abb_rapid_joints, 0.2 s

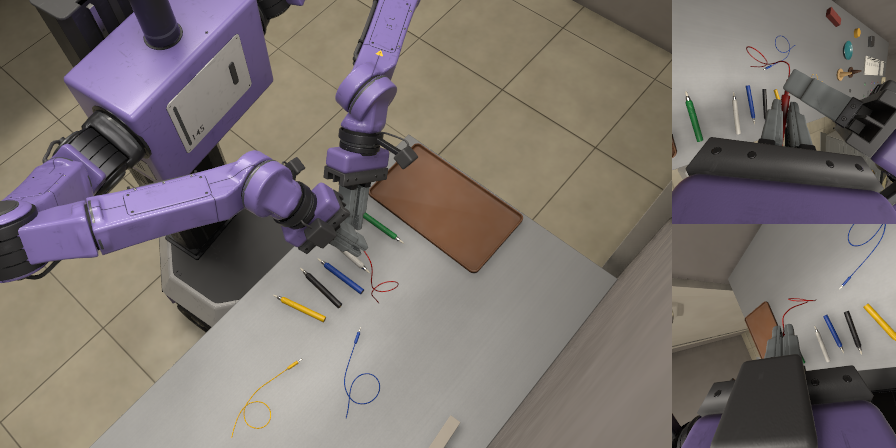R joints 148 44 51 118 -64 -56 115, 528 -112 196, 57 28 -77, -35 -77 -53, 5. L joints 116 28 82 101 -55 -56 -108, 497 -83 195, 25 -63 -73, -35 -77 54, 11. Torso joints 624. Camera 793 -459 1120, -30 35 -89, 82 57 -6
T_ROB_R: MoveAbsJ [147.7,44.4,51.1,117.9,-64.0,-55.8,114.7], vmax, fine, tool0;
T_ROB_R: g_MoveTo 4.7;
T_ROB_L: MoveAbsJ [116.0,28.2,82.3,101.5,-55.3,-55.7,-107.5], vmax, fine, tool0;
T_ROB_L: g_MoveTo 10.8;
Set_torso [623.8];

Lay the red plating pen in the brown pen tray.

T_ROB_R: MoveAbsJ [147.4,44.4,51.3,117.4,-63.3,-55.8,113.9], vmax, fine, tool0;
T_ROB_R: g_MoveTo 0.0;
T_ROB_L: MoveAbsJ [116.0,28.1,82.2,101.3,-56.0,-55.2,-107.3], vmax, fine, tool0;
T_ROB_L: g_MoveTo 0.0;
